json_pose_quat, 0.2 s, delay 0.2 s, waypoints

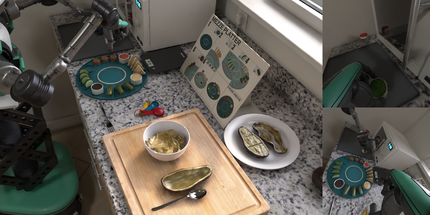R 472 -330 290, 0 0 -100, 50 87 0, 29, tips 16 16 107, 16 78 108, 6 43 75, -10 41 66, -21 39 59. L 564 104 65, 42 -4 -91, -8 -100 1, 30, tips 15 -14 124, 16 -75 125, 7 -45 63, -10 -42 56, -22 -41 51. Base. Camera 211 -1401 973, 29 68 -67, 92 -39 0
{"right": {"position": [0.472, -0.330, 0.290], "rotation": [0.001, -0.258, -0.966, 0.002], "gripper": 0.029, "thumb": [0.016, 0.016, 0.107], "index": [0.016, 0.078, 0.108], "middle": [0.006, 0.043, 0.075], "ring": [-0.010, 0.041, 0.066], "little": [-0.021, 0.039, 0.059]}, "left": {"position": [0.564, 0.104, 0.065], "rotation": [0.014, 0.975, -0.039, 0.217], "gripper": 0.030, "thumb": [0.015, -0.014, 0.124], "index": [0.016, -0.075, 0.125], "middle": [0.007, -0.045, 0.063], "ring": [-0.010, -0.042, 0.056], "little": [-0.022, -0.041, 0.051]}, "base": [0.000, 0.000, 0.000]}

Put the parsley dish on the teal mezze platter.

{"right": {"position": [0.471, -0.330, 0.290], "thumb": [0.015, 0.017, 0.107], "middle": [0.006, 0.043, 0.074], "ring": [-0.010, 0.041, 0.065]}, "left": {"position": [0.521, 0.071, 0.106], "rotation": [0.056, 0.948, -0.231, 0.210], "gripper": 0.015, "thumb": [0.016, -0.029, 0.122], "index": [0.017, -0.060, 0.122], "middle": [0.007, -0.044, 0.064], "ring": [-0.011, -0.042, 0.056], "little": [-0.021, -0.041, 0.051]}}
